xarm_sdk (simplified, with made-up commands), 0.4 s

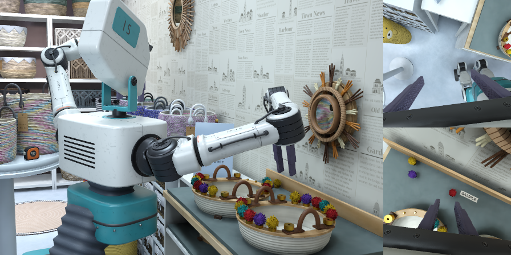R 549 -281 939, 25 -3 -97, -12 -99 0, 40. L 327 296 1156, 0 0 -100, 0 -100 0, 128. Base. Camera -646 -1027 1274, 70 70 -14, 71 -70 2
right.set_servo_cartesian([549.4, -280.8, 939.2, 180.0, -14.7, -6.8])
right.set_gripper_position(266)
left.set_servo_cartesian([326.7, 295.9, 1155.7, 180.0, 0.0, 0.0])
left.set_gripper_position(850)
base.move(0.0, 0.0, 0.0)

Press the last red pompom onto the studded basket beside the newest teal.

right.set_servo_cartesian([585.8, -302.0, 890.3, 180.0, -14.9, -37.2])
left.set_servo_cartesian([326.8, 295.8, 1156.0, 180.0, 0.0, 0.0])
